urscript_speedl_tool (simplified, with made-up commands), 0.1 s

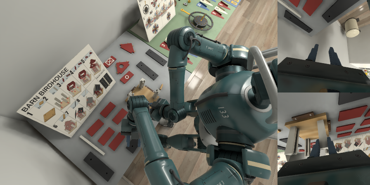R 120 716 204, -50 79 37, -59 0 -80, 23. L 41 619 11, 0 79 -61, 100 -1 -1, 36. Base. Camera 819, 9 92 37, 99 -10 0

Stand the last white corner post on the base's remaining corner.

right: speedl(in_tool([0.004, 0.001, 0.003, 0.03, 0.00, 0.04]), a=5)
right: rq_move(171)
left: speedl(in_tool([0.000, 0.000, 0.000, 0.00, 0.00, 0.00]), a=5)
left: rq_move(171)
set_base([0.000, 0.000, 0.00])
